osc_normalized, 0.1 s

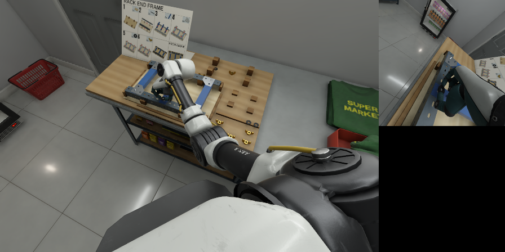R 603 -162 85, 0 0 -100, 77 64 0, 9, tips 18 30 107, 18 64 108, 6 44 65, -10 42 58, -21 41 53. Base. Head -26 57. Camera 56 -33 709, 48 -23 -84, -44 -90 0

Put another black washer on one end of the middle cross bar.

[-0.002, 0.006, -0.006, 0.008, -0.016, 0.000, 1.00, 0.000, 0.000, 0.000, 0.000, 0.000, 0.000, 0.000, 0.000, 0.000, 0.000, 0.000, 0.000, 0.000, 0.000, 0.000, 0.000, 0.000, 0.000, 0.000, 0.000]
